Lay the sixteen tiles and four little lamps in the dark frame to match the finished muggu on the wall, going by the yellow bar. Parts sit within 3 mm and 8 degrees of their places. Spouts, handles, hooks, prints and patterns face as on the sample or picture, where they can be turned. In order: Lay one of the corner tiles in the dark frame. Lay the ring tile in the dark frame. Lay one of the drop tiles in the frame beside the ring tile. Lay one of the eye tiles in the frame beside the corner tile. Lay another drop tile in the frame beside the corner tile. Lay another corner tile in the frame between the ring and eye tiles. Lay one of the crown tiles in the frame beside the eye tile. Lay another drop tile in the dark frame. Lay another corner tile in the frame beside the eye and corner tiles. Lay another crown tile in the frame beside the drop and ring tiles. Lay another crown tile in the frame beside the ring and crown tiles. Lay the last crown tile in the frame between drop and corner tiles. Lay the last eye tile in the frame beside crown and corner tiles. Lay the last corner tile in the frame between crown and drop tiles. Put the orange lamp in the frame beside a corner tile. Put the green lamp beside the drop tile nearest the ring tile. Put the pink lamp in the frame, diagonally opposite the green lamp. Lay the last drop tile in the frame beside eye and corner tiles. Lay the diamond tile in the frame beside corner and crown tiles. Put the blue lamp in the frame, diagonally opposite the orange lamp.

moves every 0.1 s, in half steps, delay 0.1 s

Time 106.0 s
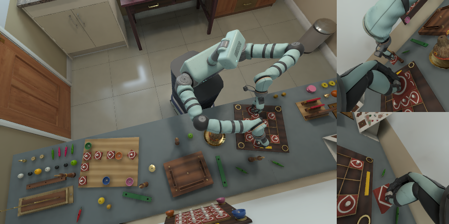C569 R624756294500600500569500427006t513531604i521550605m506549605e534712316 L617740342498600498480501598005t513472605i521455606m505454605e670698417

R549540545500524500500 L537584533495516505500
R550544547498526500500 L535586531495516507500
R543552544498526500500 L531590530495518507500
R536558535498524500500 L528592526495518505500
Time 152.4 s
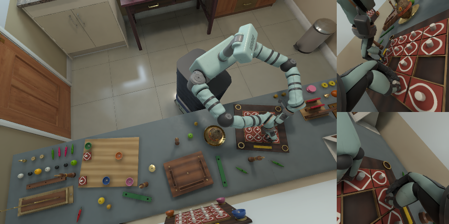C569 R655787306504600495551494414005t512528604i520544605m505547604e567727323 L670787334502600499558499581005t512471604i521454605m505452605e690742425

R496498501 L498496500
hold
hold
R498496502
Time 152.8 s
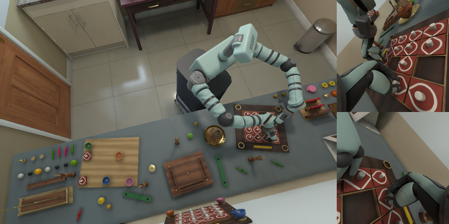C569 R655787306504600495551494414005t512528604i520544605m506547606e567726323 L671787334502600499558499581005t512471604i521454605m505452605e690742425

Rt500506499i499498499m500496498 Lt500491497
Rt500503500i500499500m500498499 Lt500496498i499502499m500502499
R498498502t500501500i501500500m499500500 L498498500t501500500i500501500m500501500
Rt500499500i500501500m500501500 L498500500t500501500i500499500m500499500
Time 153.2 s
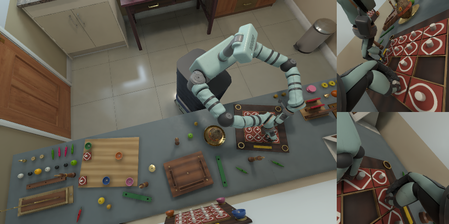C569 R655787306504600495551494414006t512527605i521544605m505548606e568726323 L671787334502600499558499581006t512472604i520454605m505452605e690742425

Rt500498500i500502500m500502500 Lt500502500i500498500m500498500
R496486501t500498500i500503500m500502500 L498484502t500502500i500497500m500497500
R496466501t500497500i500503500m500503500 L498460502500498500500t500503500i500497500m500497500
R488444498t500492500i500512500m500509500 L490432498500492500500t500507500i500490500m500492500
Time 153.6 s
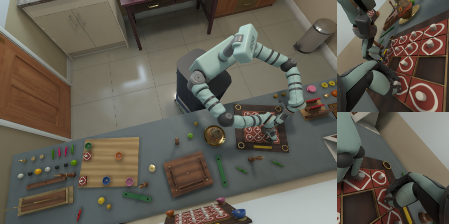C569 R655784306504600495551494414011t512525605i521547605m505550606e567725323 L671784334502600499558500582011t512474604i521451605m505449606e690740425

R468428491502500500500t500492499i500513500m500510499 L478410489500482502500t500508500i500489500m500491500e498446488
R446428480504500501500t500495500 L464402477500474502500t500506500
R425444471i499505500 L451406467500472502500
R412460465503498504500 L443414460500472500500
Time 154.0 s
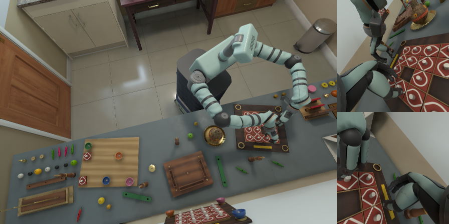C569 R644771302504600497551495414029t512518605i520559605m505560605e556717319 L664764329501600500543500590028t512481604i521441605m505441606e689727421

R408470463503498504500 L439420459500474500500i499499500
R408476463505498503500e419484484 L446434466500478502500m501499500
R412478465 L460450474498482502500
R425480473503500504500 L476468485498490500500
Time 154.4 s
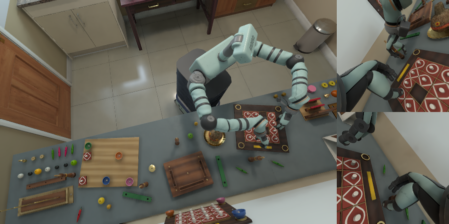C569 R625765294502600499553498415029t512518605i520560605m505560605e536713315 L653750321500600500527500596029t512482604i520440605m505440606e682717413

R446486480 L491484497500496500500
R468490489 L500494502
hold
hold
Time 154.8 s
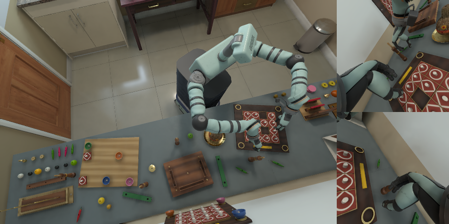C569 R616764291501600500553499415029t512518605i520560605m505560605e528712315 L651749320500600500525500597030t512482604i520440605m506440606e681716411

hold
R498496502
hold
L501498504
hold
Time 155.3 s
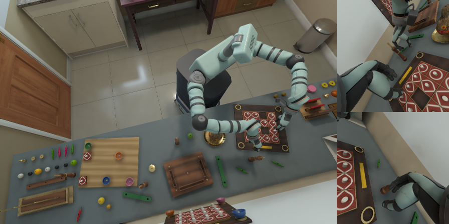C569 R616764291501600500553500415029t512518605i520560605m505560605e528712315 L651749320500600500525500597030t512482604i520440605m506440606e681716412

hold
hold
B500498498
B499492493
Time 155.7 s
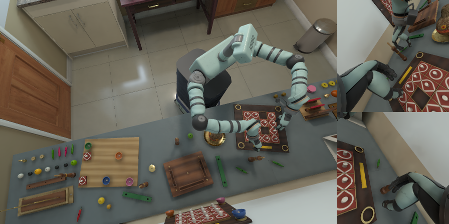C569 R616764291500600500552500415029t512518605i520560605m505560605e528712315 L651749320500600500525500597030t512482604i520440605m506440606e681716411

B499484485
B498475477
B497467469
B496459462
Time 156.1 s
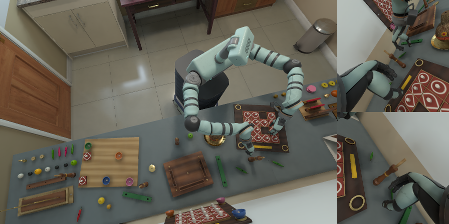C569 R597764282500600500547500412029t512518605i520560605m505560605e510712312 L634749309500600500532500595030t512482604i520440605m506440606e669716398

B495452455
B493447450
B493442445
B492438441
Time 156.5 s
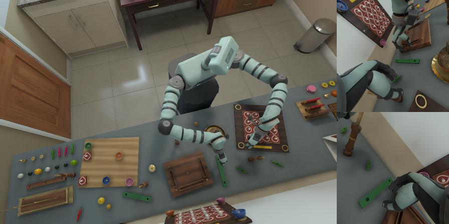C569 R550764267500600500533500406029t512518605i520560605m505560605e469712310 L591749288500600500546500589030t512482604i520440605m506440606e639716370

B492435438
B491432436
B491431435
L497496505 B491432435
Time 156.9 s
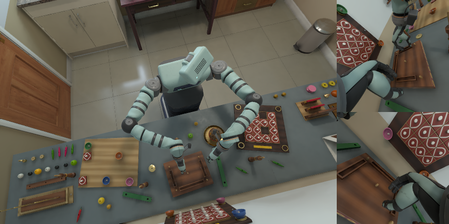C569 R488764258500600500514500401029t512518605i520560605m505560605e417712316 L532749270500600500562500578030t512482604i520440605m506440606e596716342

B491433436
B492435439
R503496504 B493439443
B493444447
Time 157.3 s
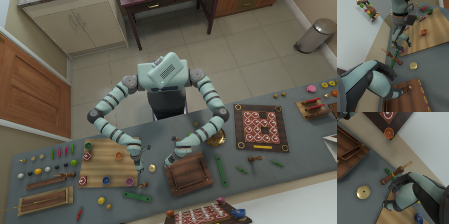C569 R427764261501600500495500400029t512518605i520560605m505560605e369712331 L472749265500600500576500565030t512482604i520440605m506440606e550716324

B494449451
B495455457
B496462464
B497469471
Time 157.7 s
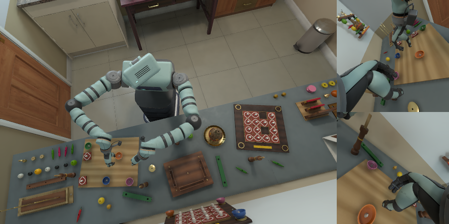C569 R385764270501600499481500402029t512518605i520560605m505560605e337712348 L430749268500600500584500555030t512482604i520440605m506440606e515716316

B498477479
B499486487
hold
hold
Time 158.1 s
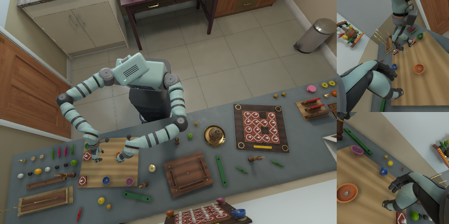C569 R371764275501600499477500403029t512518605i520560605m505560605e327712354 L417749271500600500586500551030t512482604i520440605m506440606e503716314

hold
hold
hold
R483504511t501499500i500502500m500502500 L483506507500496500500t500502500i500497500m500498500
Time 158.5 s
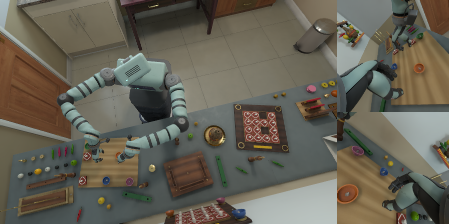C569 R372764274500600500477500403029t512518605i520560605m505560605e327712354 L418749270500600500586500551030t512482604i520440605m506440606e503716314

R466512519500498500500t501493500i500508500m500507500 L469518511500490500500t500508500i500492500m500492500
R448522528t500487500i500513500m500512500 L452528515500484500500t500513500i500487500m500487500
R434528534500498500500t500483500i500517500m500516500 L438536517500480500500t500516500i500484500m500484500
R427530537500496500500 L430542519498478500500
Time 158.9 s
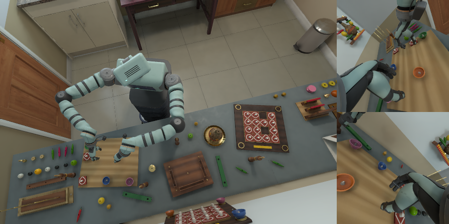C569 R361769280500600499478499402052t512507605i520572606m505572605e319714362 L407756273500600501580499560053t512493605i520427606m506427606e495717314

R425532540500496500500 L430548519498478500500
R423532540m500503500 L440558517500478500500
R425532538502498500500 L453566513500478500500
R431530537502496502500 L471570510498482500500
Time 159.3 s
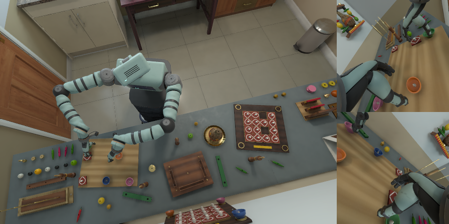C569 R344777288501600500481500402067t513500605i520579605m505579605e311717375 L394769276501600501568499573066t512500605i520421605m506421606e481721314

R436528534500496502500 L489568506498488500500
R451520525 L498554502498494500500
R468512519 L502538502
R483504511 L505518503
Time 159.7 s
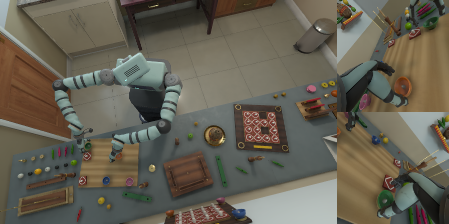C569 R333782294500600500483500401067t513500605i520579605m505579605e308718383 L392782276501600500564500577066t512500604i520421605m506421606e478727314

hold
hold
hold
hold
hold
L502496502
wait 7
R504510501t500503500i500496500m500495500 L502508502t501495500i500505500m500505500
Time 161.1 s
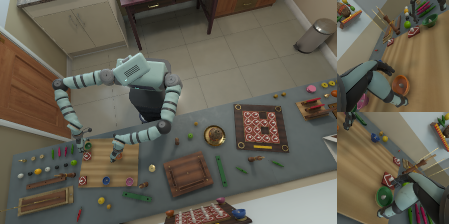C569 R332783294500600500483500402067t513500605i520579605m505579605e308718384 L392782277501600500564500577066t512500604i520421605m506421606e479728314

R506520501 L504520501e494512501
R506522501t500503500i500496500m500495500 L504522499t500495500e494512501
R504516501t500503500i500496500m500495500 L502516502t500495500i500504500m500505500
R502508502t500503500i500496500m500495500 L503508504t500495500i500505500m500505500
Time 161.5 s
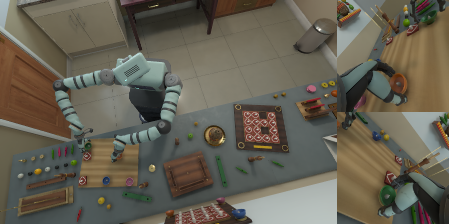C569 R333787294500600500483500402059t513503605i520575605m505574605e308720382 L392787276501600500564500577057t513495604i520426605m506426606e478730314

Rt500503500i500496500m500495500 Lt500495500m500505500
Rt500503500i500495500m500495500 Lt500496500i500505500m500505500
Rt500503500i500495500m500495500 L502498502t500496500i500505500m500506500
Rt500503500i500495500m500495500 Lt500496500i500505500m500503500
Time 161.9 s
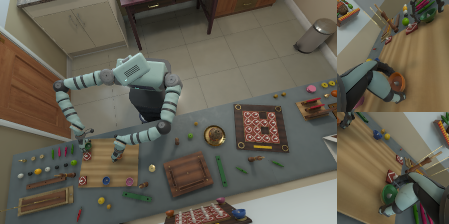C569 R333788294500600500483500402050t513506605i520569605m505568605e308720382 L392788277501600500564500577046t513491605i520432605m506432606e478730314

Rt500503500i500495500m500495500 Lt500501500i500505500m500500499
Rt500499500i500495500m500499500 Lt500497500i500501500m500502499
R502492502i500495500 L502492502t500492500i500502500m500505499
R502478502i500499500m500499500 L502474502t501490499
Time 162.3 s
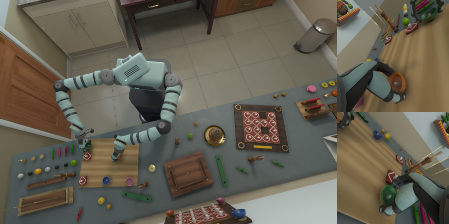C569 R333788294500600500483500402046t513506605i520564606m505565606e308720382 L392788276501600500564500577045t513491605i520434606m506433605e478730314

R502458502t500506499i500499499m500497499 L504452501i500503499
R502436502500502500500t500511500i500498500m500495499e504476501 L507426505i500504499m499505499e500488498
R506420497500508500500 L511408508t500492499e510452502
R512420486500512500500t500509500i500495500m500494499 L524402513500500502500
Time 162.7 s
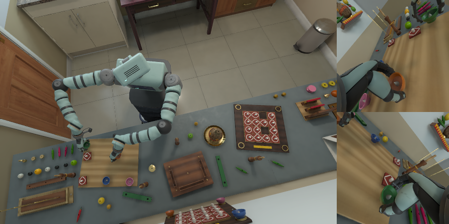C569 R333778294500600500481500402044t513508605i520564605m505564605e308715384 L393776277501600500564500577043t513489604i520434605m505433605e480723314

R519430477500514500500 L533402519
R520448475500512500500 L540406522
R517466479500508500500 L544410526
R510482488500504500500 L547414527502498500500
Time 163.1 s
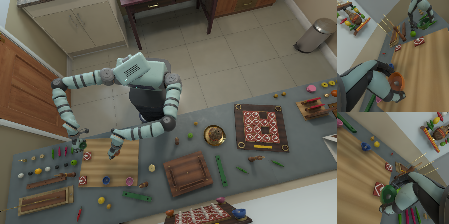C569 R336765289500600500472500404043t513508605i520563606m505564605e311713379 L400756280500600499564501577043t513490604i520434605m505433605e490710315

L544420526
L535436521
R503496504 L525454517
R502496502 L515476508
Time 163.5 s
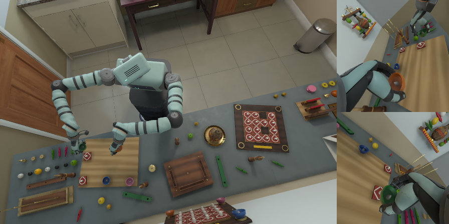C569 R336764288501600500471500404043t513508605i520563606m505564605e311712378 L408741285500600500563500577043t513490604i520434605m505433605e497702318

hold
L502496502
hold
hold
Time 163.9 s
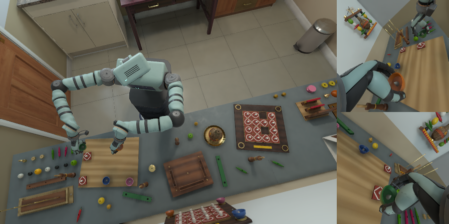C569 R336764287501600500471500404043t513508605i520563606m505564605e311712378 L409739285500600500563500577043t513490604i520434605m505433605e497702318

Rt501509499i499496499 B500504505
B501512515
L508498501500500502500 B502521526
L514498498 B503529536
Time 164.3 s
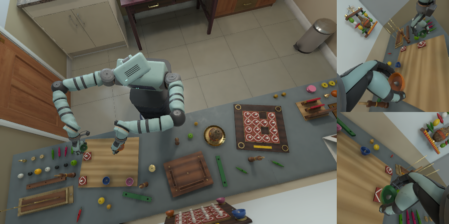C569 R343764284501600500474500403043t513507604i520563605m505563605e318712371 L415739284501600500561500579043t513490604i520434605m505433605e507702319

B503536545
B503543553
B503549561
B503554567
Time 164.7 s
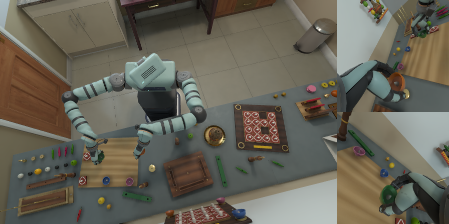C569 R383764267501600500489500401043t513507604i520563605m505563605e347712349 L455739278500600500549500587043t513490604i520434605m505433605e542702328

B503558573
B503560576
B503562578
B503562577
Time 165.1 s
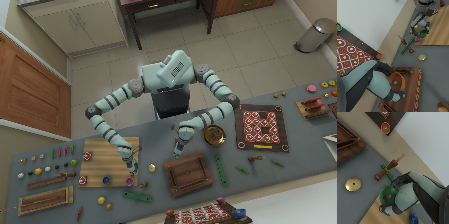C569 R447764254500600500511500401043t513507604i520563605m505563605e394712325 L514739281499600500528500596043t513490604i520434605m505433605e589702350

B503562577
Lt499491499i499504500m501505499 B502559575
B502556570
B503552565
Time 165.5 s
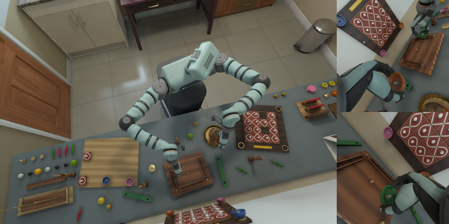C569 R514764257500600500534500406043t513507604i520563605m505563605e444712313 L573739298499600500505500600043t512490604i520434605m505433605e629702381

B503546558
B503539550
B502533541
B502526532
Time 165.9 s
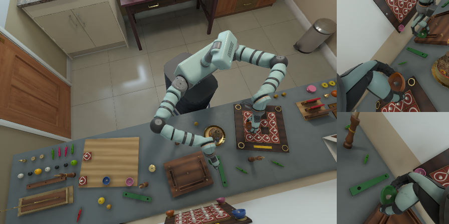C569 R561764268500600500550500413043t513507604i520563605m505563605e480712312 L613739319499600500488500599043t512490604i520434605m506433605e652702408

B502517522
B501508511
hold
Lt501491500
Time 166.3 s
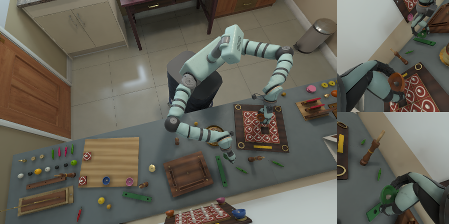C569 R577764274500600500554500416043t513507604i520563605m505563605e490712312 L625739328499600500482500598043t512490604i520434605m506433605e657702416

hold
hold
hold
hold
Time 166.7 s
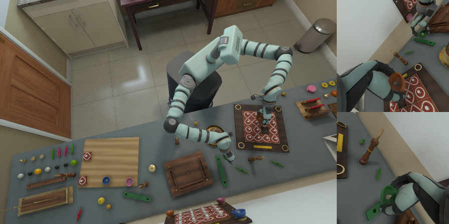C569 R575764273500600500554500416043t513507604i520563605m505563605e490712312 L624739327499600500482500598043t512490605i520434605m506433605e657702415

hold
R501496504 L499498504
R514498510500504500500 L495510521
R529500520500508500500 L491524538
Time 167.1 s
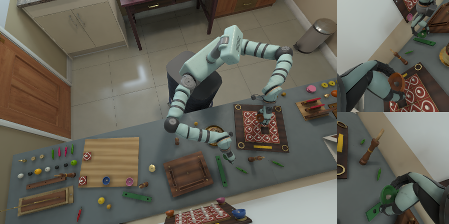C569 R576764273500600501554500416043t513507604i520563605m505563605e491713312 L624739328500600500482500598043t512490605i520434605m506433605e658702417

R545504530498512500500 L490538556
R558506538498514502500 L486548571500498500500
R565506543498518502500 L481554578t502491499
R569508544498520500500 L480556580502498498500
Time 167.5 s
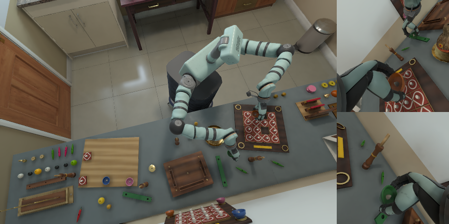C569 R587766280499600500545500411043t513507604i520563605m505563605e504713309 L621749340500600499481501598043t512490605i520434605m506433605e663704424

R569512544498518500500 L482558580
R567516543498518500500 L481560578
R565526541498518500500 L483564573502498500500
R558536538498518500500e589508511 L483568565
